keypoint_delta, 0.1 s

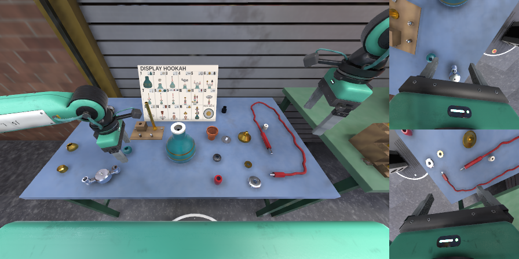R 355 263 287, -1 100 0, 34 0 94, 110. L -256 407 265, 3 100 0, 22 0 -97, 78. Base. Head 0 48. Camera 544, 0 75 67, 100 0 0

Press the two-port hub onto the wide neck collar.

R500500500 L457521480496499499497499500 B500500500
